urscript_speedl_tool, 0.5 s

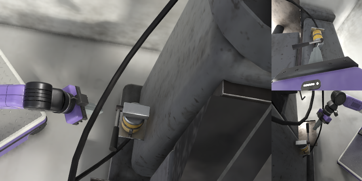R 13 1216 458, 64 75 16, -28 3 96, 0. Camera 1990, 10 91 40, 99 -11 0

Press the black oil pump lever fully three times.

speedl(in_tool([-0.041, -0.162, 0.109, 0.20, -0.47, 0.25]), a=5)
rq_move(255)
